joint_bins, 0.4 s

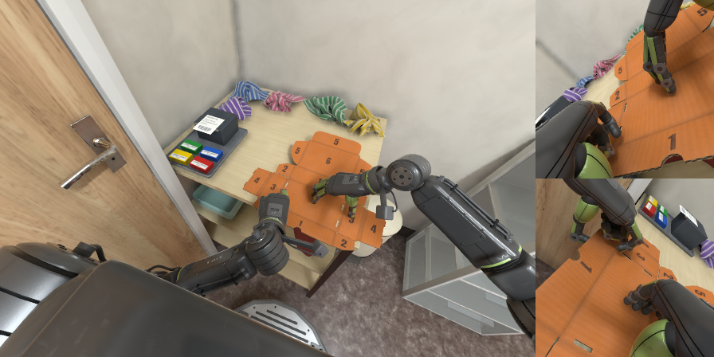R joints 52 32 -59 98 77 -69 -29, 447 -43 819, -1 0 -100, 14 99 0, 92, tips 15 -7 124, 21 100 125, 4 100 125, -12 101 121, -28 99 105. L joints 5 17 -50 131 -36 -93 54, 380 95 805, 33 9 -94, -92 -19 -34, 29, tips 16 -17 107, 16 -77 108, 6 -44 74, -10 -40 66, -21 -39 59. Torso joints 372. Base. Camera 93 26 1335, 59 22 -78, 35 -94 0

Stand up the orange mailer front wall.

124 127 126 124 126 132 123 245 128 128 128 128 128 128 128 128 128 128 128 128 128 128 128 128 128 128 128 129 128 128 75 128 128 128 128 128 128 128 128 128 128 128 128 128 128 128 128 128 128 128
